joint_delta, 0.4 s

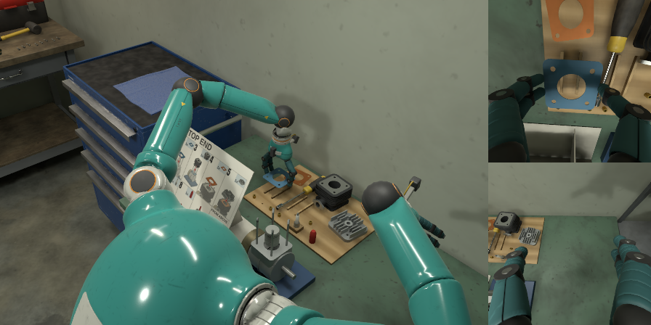R joints 32 123 29 131 -83 67 -30, 463 -252 306, 70 6 -72, 8 -100 0, 126, tips 0 -75 146, 12 74 147, -12 74 147. L joints 136 67 -118 89 -66 68 -50, 573 258 76, 2 3 -100, 2 -100 -3, 81, tips 0 52 145, 12 -46 147, -12 -46 147. Torso joints 381. Base. Camera -290 -567 1017, 52 61 -60, 76 -65 0

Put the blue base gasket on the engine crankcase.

R498501499501499498501500t500500500i500500500m500500500 L592513525453551629467485t500496501i500503500m500503500 B500500500
